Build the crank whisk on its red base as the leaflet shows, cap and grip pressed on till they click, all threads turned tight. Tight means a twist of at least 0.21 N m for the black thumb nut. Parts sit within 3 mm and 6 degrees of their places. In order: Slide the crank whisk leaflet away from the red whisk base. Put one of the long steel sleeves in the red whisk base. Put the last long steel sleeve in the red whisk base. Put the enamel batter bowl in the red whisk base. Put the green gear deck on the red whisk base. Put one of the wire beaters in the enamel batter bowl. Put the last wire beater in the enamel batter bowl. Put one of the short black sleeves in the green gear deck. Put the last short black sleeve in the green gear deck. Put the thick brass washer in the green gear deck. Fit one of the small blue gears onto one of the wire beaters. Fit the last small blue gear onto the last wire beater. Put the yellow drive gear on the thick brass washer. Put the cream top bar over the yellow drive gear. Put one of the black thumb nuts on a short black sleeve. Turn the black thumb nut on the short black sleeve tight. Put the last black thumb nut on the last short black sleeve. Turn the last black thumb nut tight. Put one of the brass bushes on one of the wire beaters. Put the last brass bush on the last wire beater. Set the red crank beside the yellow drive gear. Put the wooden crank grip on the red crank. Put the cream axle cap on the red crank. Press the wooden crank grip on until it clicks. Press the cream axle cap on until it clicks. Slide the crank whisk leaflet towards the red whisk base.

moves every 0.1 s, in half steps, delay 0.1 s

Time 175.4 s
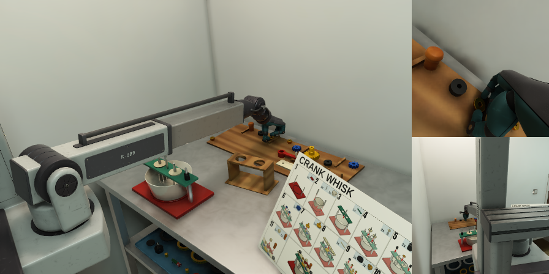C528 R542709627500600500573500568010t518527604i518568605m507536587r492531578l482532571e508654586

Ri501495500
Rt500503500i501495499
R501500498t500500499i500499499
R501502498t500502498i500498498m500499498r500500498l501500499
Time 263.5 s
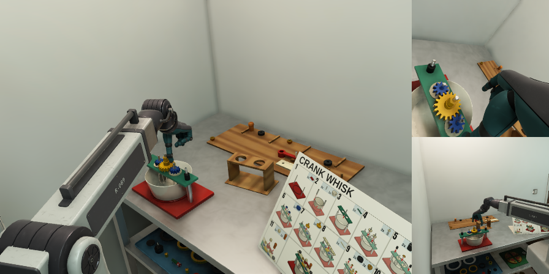C528 R458666545500600501531500595053t515499622i515597620m507536587r491531578l482532570e446617493

R611506487500514500500t500511487i500489490
R611508490500514500500t501509488i501489485
R612512493498514499500t501509491i502489487
R611514497498514499500i501496493
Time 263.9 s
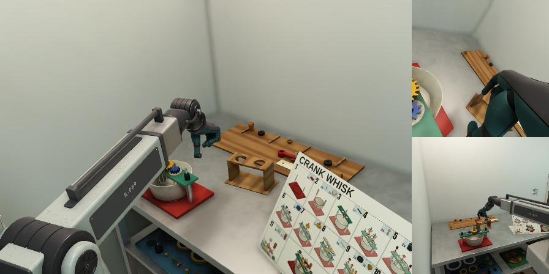C528 R481667542499600500541500591032t515512611i515583613m507536587r491531578l482532570e463618492

R609518499501514498500t501505497i501496497
R610520502501514498500t500503499
R609522506501516498500t500505499i500495499m500499497r500500497l501500499
R606526509500516500500t500501500i500499500m499500500r500501500l500500501
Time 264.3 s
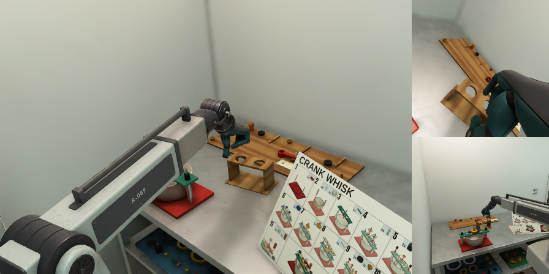C528 R504671542499600500550500587022t517519606i517577605m507536587r491531578l482532570e481621495

R605530511500514500500m500500501
R605530514500514497500m500501502r500500501
R604532515500514497500
R603536519501514498500
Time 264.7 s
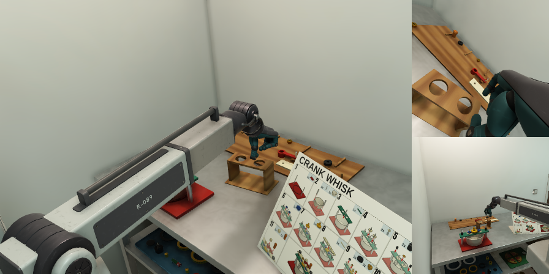C528 R527677545499600500559500581020t517521606i517575605m506536587r491532578l482532570e499626500

R602538521501514498500
R600540523500514500500
R598542526500514500500
R594542527501514498500
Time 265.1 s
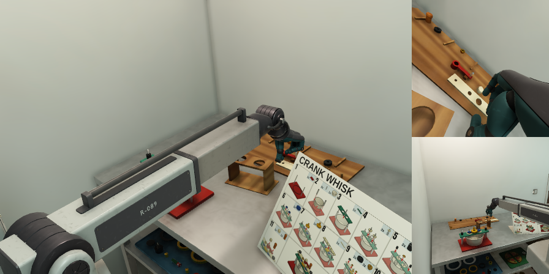C528 R548685549499600500567501574021t517520606i517576605m506536587r491531578l481532571e517633507

R573544521500512497500
R550546512501508498500
R525538507501504498500
R507530501
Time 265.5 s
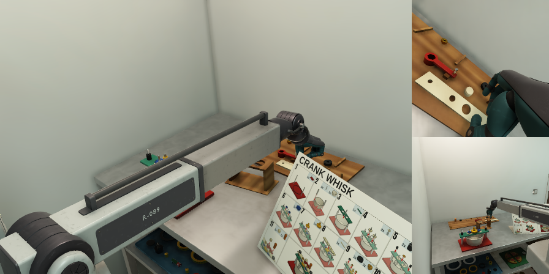C528 R564695554499600500573500569021t517520606i517576605m506536587r491531578l481532571e530641514

R500516500
hold
hold
hold
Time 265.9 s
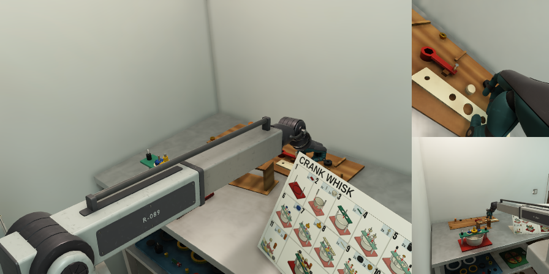C528 R565699555500600500573500568021t517520606i517576605m506536587r491531578l481532571e531645514

hold
hold
R500498497
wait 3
R501502498
R501506498500502500500
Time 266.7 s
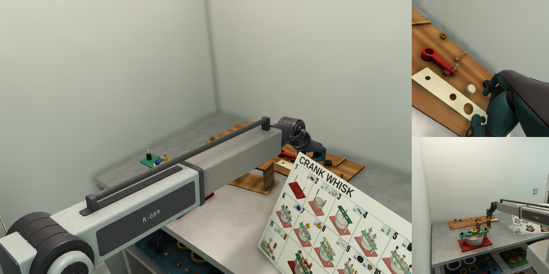C528 R565699555500600500573500568021t517520606i517576605m506536587r491531578l481532571e531645514

R501510498
R501512498
R501512498
R501510498
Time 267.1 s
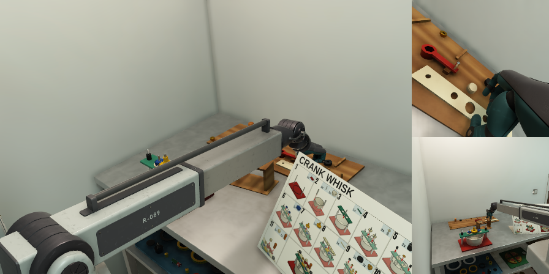C528 R565701554500600500574500567021t517520606i517576605m506536587r491531578l481532571e530647514

R501510498
R501510498
R501510498
R501510498
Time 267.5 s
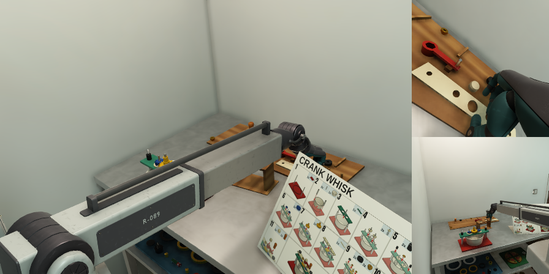C528 R565704554500600500574500567021t517520606i517576605m506536587r491531578l481532571e530649514

R501510498
R503510500
R501510498
R501512498
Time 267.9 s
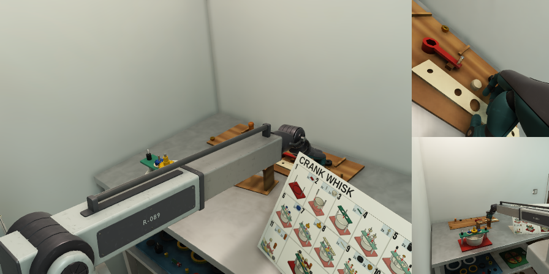C528 R565706555500600500574500567021t517520606i517576605m506536587r491531578l481532571e531651514

R501510498
R499506502
R496502505
R495500506
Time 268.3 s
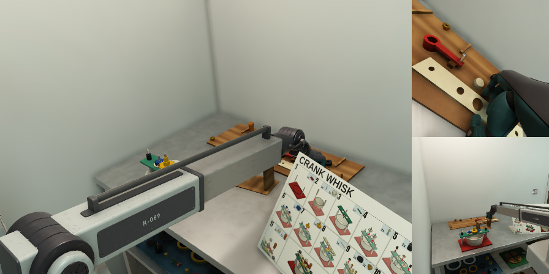C528 R564708555500600500574500567021t517520606i517576605m506536587r491531578l481532571e530653514

R495500506
R497502503
R500506500
R501506498
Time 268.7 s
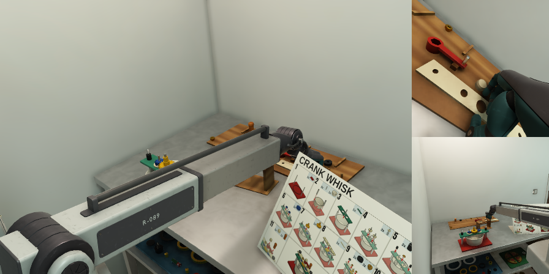C528 R563708556500600500574500567021t517520606i517576605m506536587r491531578l482532571e529653516

R501506498
R501500498
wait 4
Rt500500499
Rt500503498i500497500
Rt501505498i501495500
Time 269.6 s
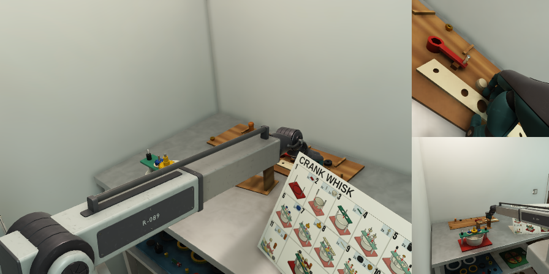C528 R563709556500600500574500567021t517521605i517576605m506536587r491531578l482532571e529654516

hold
Rt501505500i501495500
Rt500499500i499500500
Rt500501500i500497499m500499499r500500498l501500499
R501502498t500503499i500496498m500498496r500499496l501499497
Rl502499496
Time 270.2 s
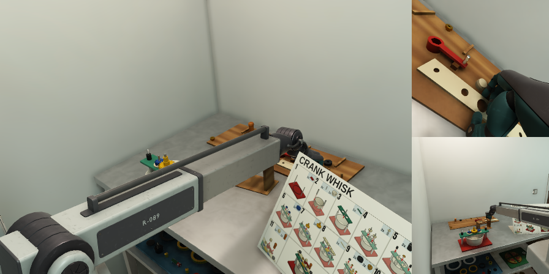C528 R563709556500600500574500567015t517524604i517572605m506536587r492531578l482532570e529654516

Rt500504499m500498496r500499496l502499496
Rt500505499i501495499m500498496r500499496l502500496
Rm500498496r500499496l501499496
R501502498m500499496r500499496l501499496
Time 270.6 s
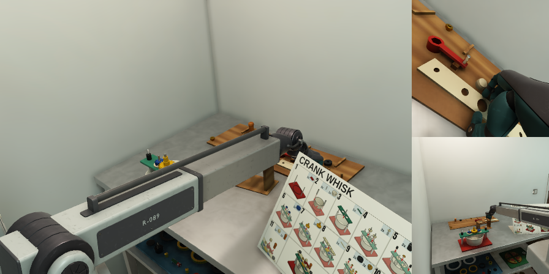C528 R563709556500600500574500567013t517524604i517571605m507533581r492530573l483531565e529654516

Rm500499496r500499496l501499496
Rm500499496r500499496
Rm500499496r500499496l501500498
Rm500499496r500499496l500501498
hold
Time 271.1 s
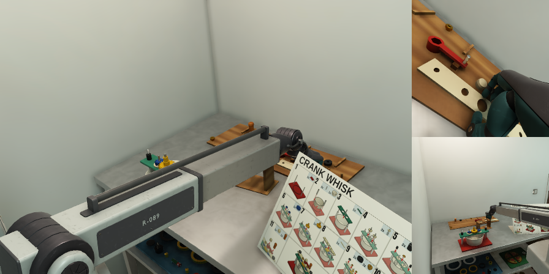C528 R563709556500600500574500567012t517525604i517571605m507532575r492528568l484530559e529654516

Rm500500497r500500496l500501499
hold
R501492498
R501472498m500501498r500500497l500500499
R498450499
R491428498t500505499i500495499r500501498l501500500
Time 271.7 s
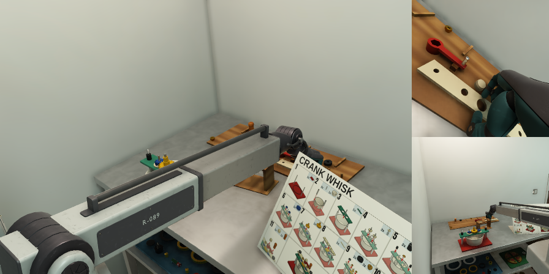C528 R563706556500600500574500567010t517526604i518570605m507532572r492528565l483531557e529652516

R474416497
R448420494502500501500
R429428496
R419432495503500500500t501505498i501494498m500500499
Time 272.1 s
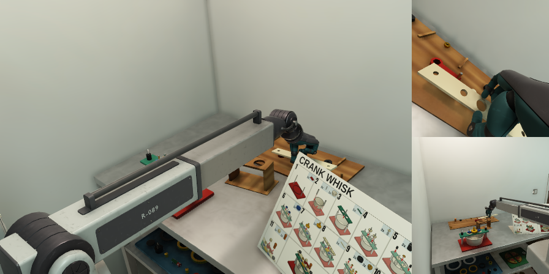C528 R557690556500600501574500567010t517526605i517570605m507533570r493529564l483531557e523638514

R415436493
R414438494502498501500
R413444496503498503500
R409446495
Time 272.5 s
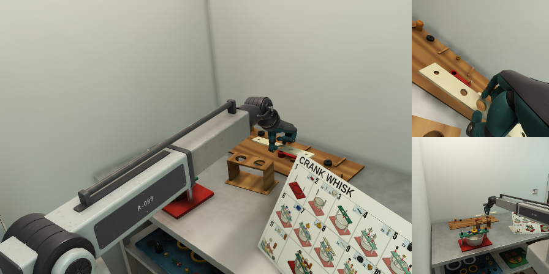C528 R539676555500600502574498568010t518526605i517569606m507533570r493529564l483531557e506626511

R407452494502500501500
R407456494502500501500
R404462494503500503500
R401466494503498503500
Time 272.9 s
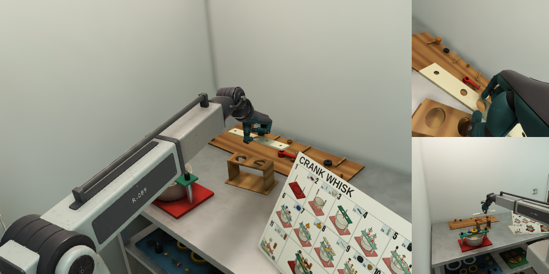C528 R519666554500600504573497568010t518526605i517569606m507533570r493529564l483531557e488617508

R399474495
R399478495502498501500
R399486495
R397494493503500503500
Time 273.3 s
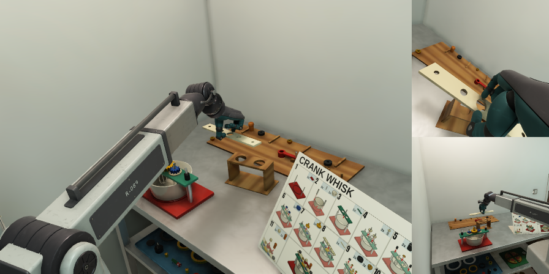C528 R496660553499600506573496568010t518526605i517569606m507533570r493529564l483531557e469613505

R397500493
R399506495
R397512496502498501500t499505498i501494497
R399520495503498503500
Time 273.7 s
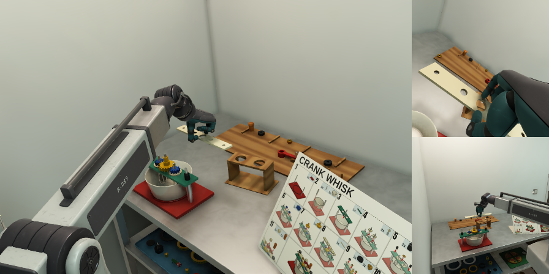C528 R474660551499600508573496568010t518526605i517569606m507533570r493529564l483531557e450613502

R406524495
R419524495502500501500
R436518497
R458512497502498501500
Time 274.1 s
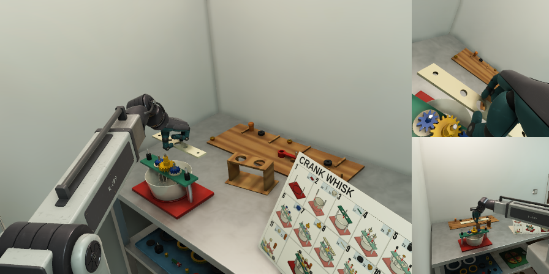C528 R453664550499600509573494569010t517525605i517569605m507533570r493529564l483531557e433617499

R478508498
R493504499
R500500500
hold
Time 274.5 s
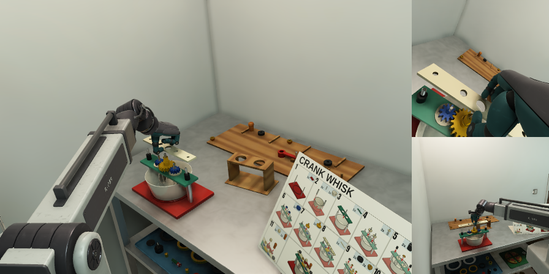C528 R446666550498599510572494569010t517525605i517569605m507533570r493529564l483531557e428619498

hold
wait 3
R506500499
hold
hold
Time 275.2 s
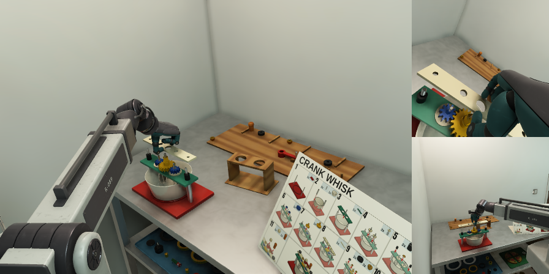C528 R447666550498599510572494569010t517525605i517569605m507533570r493529564l483531557e428619498

hold
R500498497
R497500495
R495502493503500500500
R495502493
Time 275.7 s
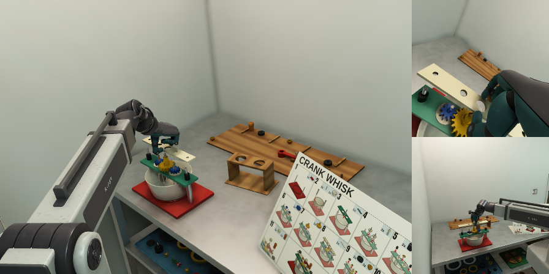C528 R446666550498599510572494569010t517525605i517569605m507533570r493529564l483531557e427619498

R494502492
R494502492500498500500
R495502491
R496502492503500500500
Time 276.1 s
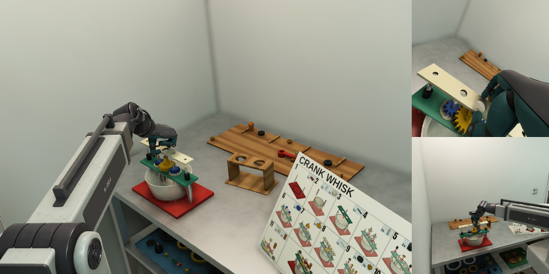C528 R444667548499599511571493570010t517525605i517569605m507533570r493529564l483531557e426620495

R498506496
R501508498
R503510500
R503512500
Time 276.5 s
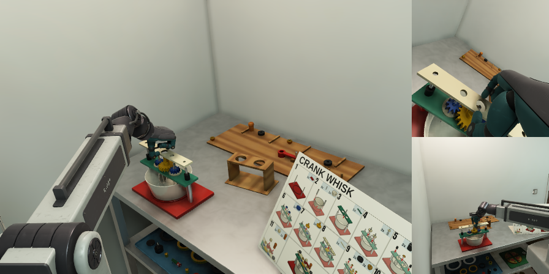C528 R443669547499599512572492569010t517525605i517569605m507533570r493529564l483531557e425621494

R503512500
R503510500
R504508498
R504508498
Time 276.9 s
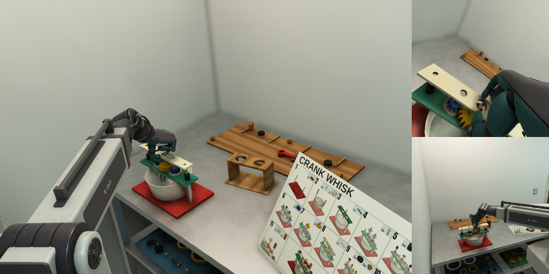C528 R443671547499599512572492569010t517525605i517569605m507533570r493529564l483531557e425624494

R503508500
R503508500
R503510500
R503512500
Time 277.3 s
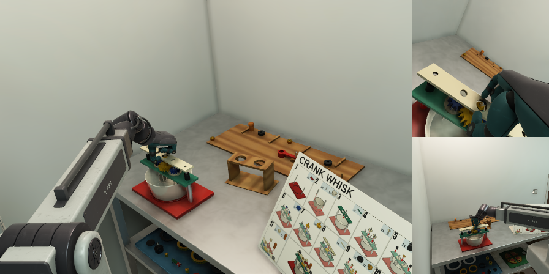C528 R443673547499599512572492569010t517525605i517569605m507533570r493529564l483531557e425625494

R503512500
R503510500
R503510500
R503508500
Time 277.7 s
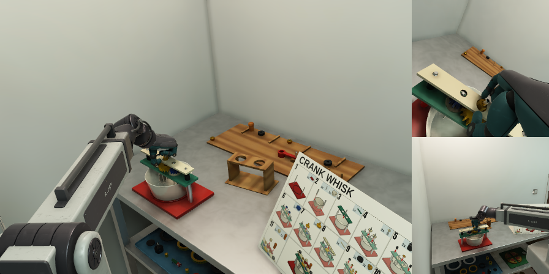C528 R443676547499599512572492569010t517525605i517569605m507533570r493529564l483531557e425627494

R501506498
R501506498
R503506500
R503498500
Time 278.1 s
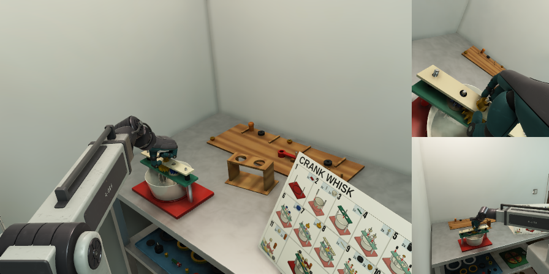C528 R443677547499599512572492569010t517525605i517569605m507532569r493529564l483531557e425629494

Rt499505498i501495498m500500501
Rm500500502r499500499l500500502
R503500500
hold
hold
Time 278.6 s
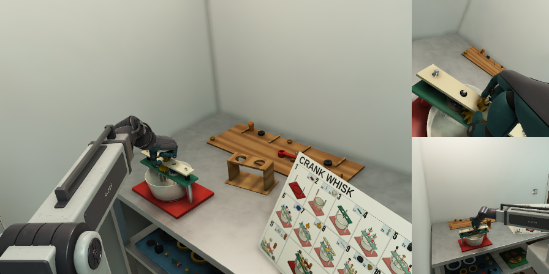C528 R443677547499599513572492569010t517525605i517569605m507532570r492529564l483531557e425628494

Ri501494498
Rl501500501
R504498498
Rm501500500l501500500
Ri501494497r500500498
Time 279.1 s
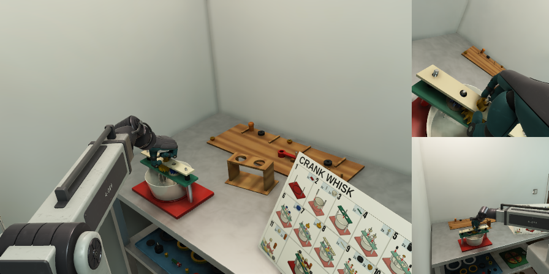C528 R443677547499599513572492569010t517525605i517569605m507532571r492529565l483531557e425628494

R503500497
R503502497500500503500
R503504500
R503506500
R503506500
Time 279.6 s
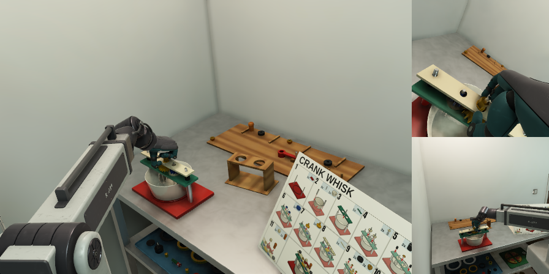C528 R443677547498599513572493569010t516525605i517569605m508532571r492529564l483531557e425629493

R503506500
R503504500
R503500500
hold
